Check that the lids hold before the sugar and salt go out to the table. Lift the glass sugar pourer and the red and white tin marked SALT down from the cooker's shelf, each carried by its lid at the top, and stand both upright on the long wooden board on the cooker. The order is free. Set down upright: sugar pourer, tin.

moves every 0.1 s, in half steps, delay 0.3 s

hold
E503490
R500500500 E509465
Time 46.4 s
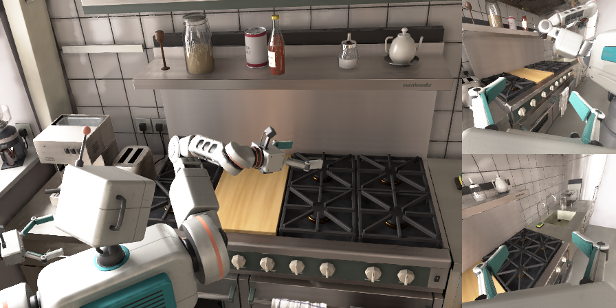C531 R540692559584529545549496413144e439701594 L327748551588507547544527414144e273810467

E516434
E522411
E523406
E518424
hold
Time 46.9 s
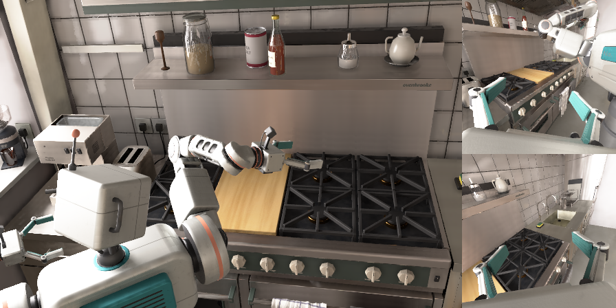C531 R540692559584529545549496413144e439701594 L327748551588507547544527414144e273810467

hold
hold
hold
hold
hold
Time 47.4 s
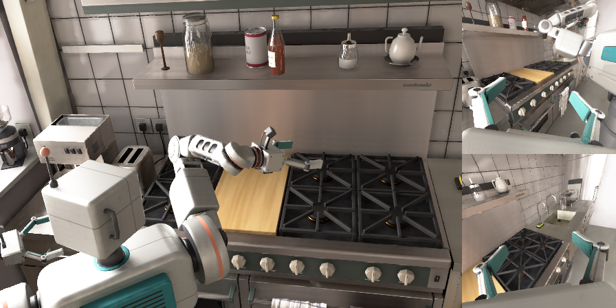C531 R540692559584529545548496413144e439701594 L327748551588507547544527414144e273810467

hold
R500496500e490492494 L500496500e486488487
R500486500e467470481 L500484500e454452461
R500470500e449446468 L499470498e432412439
R499460498e443434465 L497460499e425390431
R499462498e447438464 L497464499e436394439
R500478500e457456471 Le450418452
Re471478479
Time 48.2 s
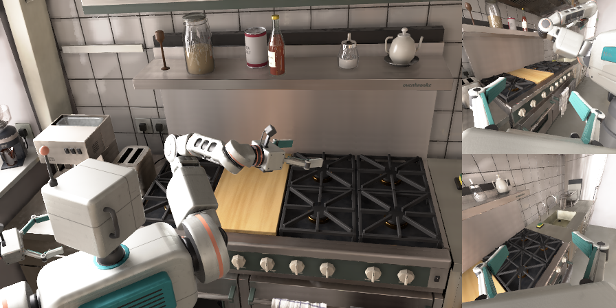C531 R540690559584529546549496413144e435697592 L327746551588507547543527414144e267803463

hold
L500498500
hold
hold
hold
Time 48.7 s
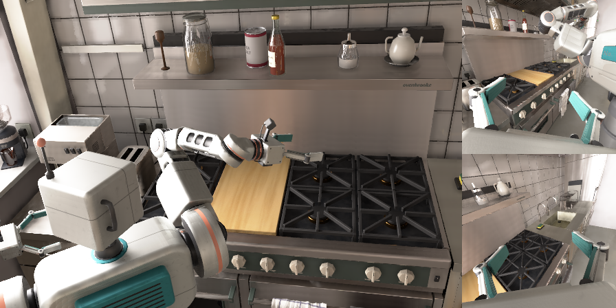C531 R540685559584529546549496413144e427688586 L327742551588507547544527414144e258788454

R504496512502498499468
R510494528502496499500
R524490558504492495500
R536486585506490494500
R545484610508486494500
R550480625510484493500
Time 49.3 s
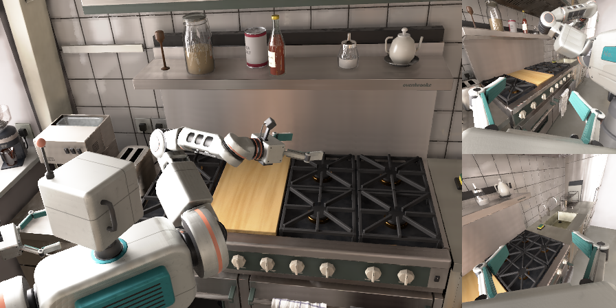C531 R541685561584529546549496413140e427688587 L327741551588507547544527414144e258788454

R554478632511482492500
R555478634511482490500
R553478635511482490500
R553478635511482490500
R553478635511482492500
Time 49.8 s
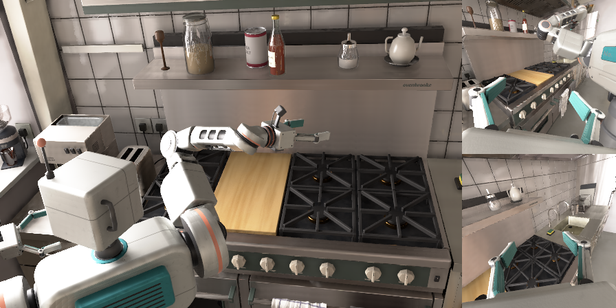C531 R550681582580523555557498418112e435697594 L327741551588507547544527414144e258788454

R553478635511482492500
R555478634513482491500e557540522
R554478637512480489500e557534518
R553476635512480489500e559530514
R553476635512482489500e559524509
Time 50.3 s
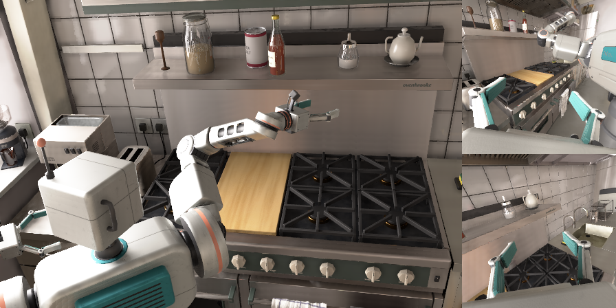C531 R561676610574514566566500425112e447707602 L327741551588507547544527414144e258788454

R555476634511482492500
R553478635511482492500
R553476635513482491500
R553478635512482489500
R553476635512482489500e574494490
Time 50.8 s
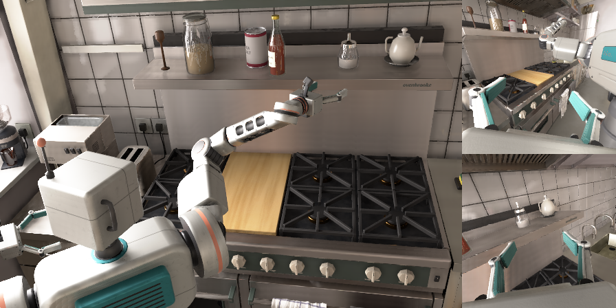C531 R572672638565505576576501435112e459713604 L327741551588507547544527414144e258788454

R554478632511484492500
R550476625511484492500
R545480612511486492500
R535484588510488493500
R524488562506492494500
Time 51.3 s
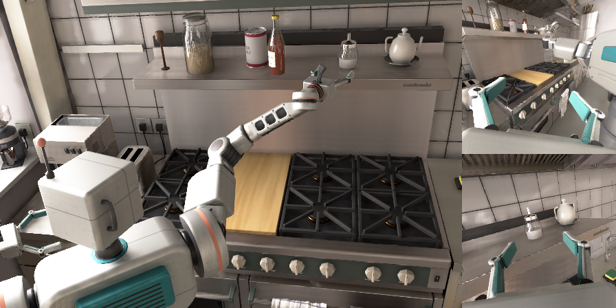C531 R583667666555495583583501445112e474712603 L327741551588507547544527414144e258788454

R513492534
R504494516
hold
hold
hold
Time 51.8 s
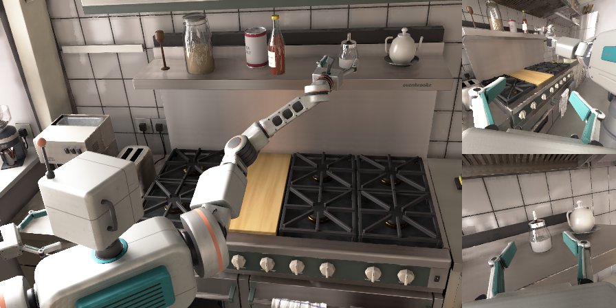C531 R590664683548489587587500451112e488709599 L327741551588507547544527414144e258788454

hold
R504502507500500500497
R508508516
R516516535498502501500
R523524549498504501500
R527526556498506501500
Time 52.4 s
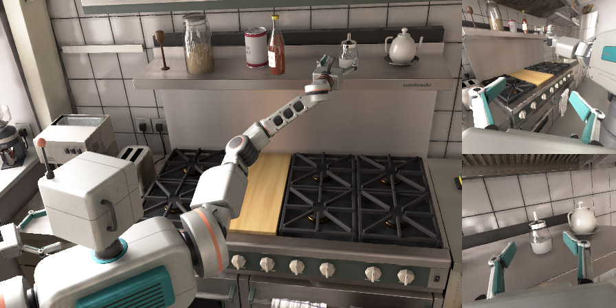C531 R591664684548488587587500452112e489709598 L327741551588507547544527414144e258788454

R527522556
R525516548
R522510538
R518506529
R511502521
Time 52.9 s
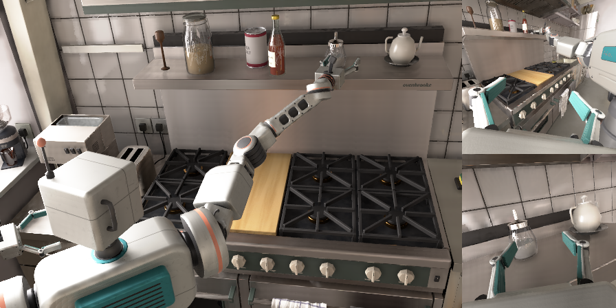C531 R595668693550490586586500449109e497708595 L327741551588507547544527414144e258788454

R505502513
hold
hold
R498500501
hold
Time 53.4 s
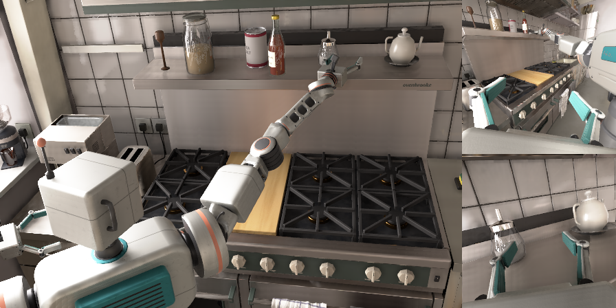C531 R599669699551490585586500449109e511705585 L327741551588507547544527414144e258788454

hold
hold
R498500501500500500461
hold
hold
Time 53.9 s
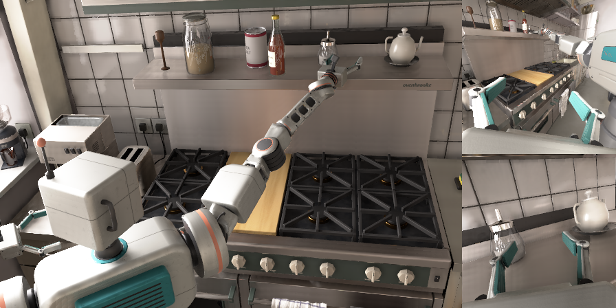C531 R599670700551489586586500449109e512705585 L327741551588507547544527414144e258788454

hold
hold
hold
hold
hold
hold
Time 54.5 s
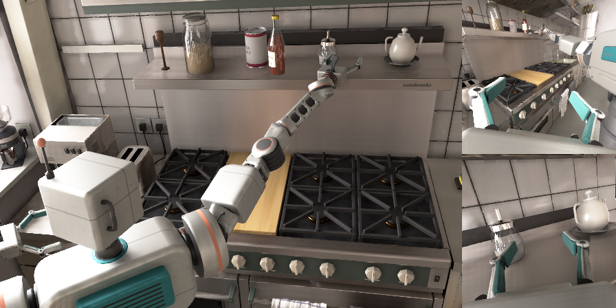C531 R598670700551489586586500449105e512705585 L327741551588507547544527414144e258788454

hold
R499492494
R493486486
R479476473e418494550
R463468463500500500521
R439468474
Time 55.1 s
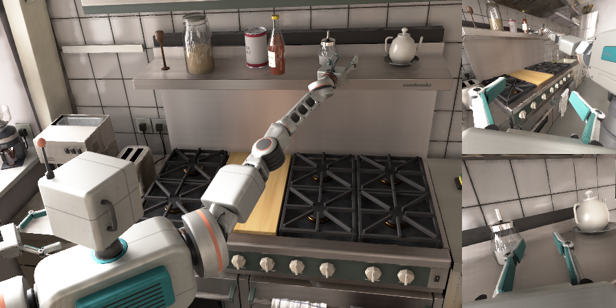C531 R598669700551489586586500449070e511705585 L327741551588507547544527414144e258788454

R422476494498502501500
R411484520
R408492540
R424498549500502500500
R448502552500502500500
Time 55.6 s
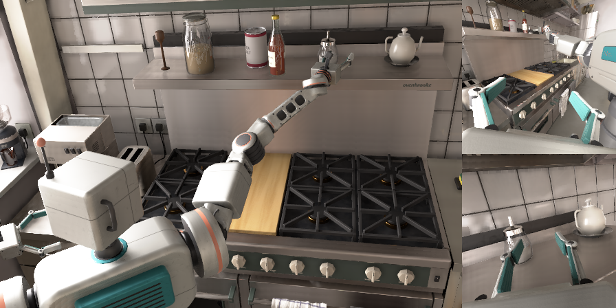C531 R590664695550489586586500449088e493704595 L327741551588507547544527414144e258788454

R482506552
R506508549
R517508541
R518504529
R514500522
